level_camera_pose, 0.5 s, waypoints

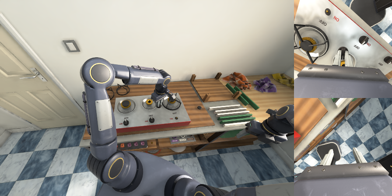R 520 522 177, 0 100 0, 88 0 -48, 64. L 83 540 421, 1 100 0, -80 0 -60, 11. Base. Head 19 48. Camera 1546, 0 75 66, 100 0 0
R630630294500600500588500452064 L521635355501600500420500440011 B500500500 E500500

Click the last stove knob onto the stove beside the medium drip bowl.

R630631294 L553638339500600499401500488000 E499500
